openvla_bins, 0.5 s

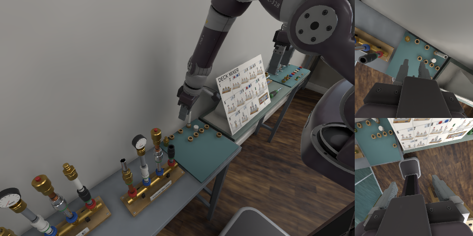R 370 -191 678, -1 76 65, 72 -45 53, 94. L 28 -16 752, -19 67 72, 45 -59 67, 30. Base. Camera 677, 1 -76 -65

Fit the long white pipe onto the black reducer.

128 128 128 128 128 128 255 153 98 208 134 162 175 80 128 128 128
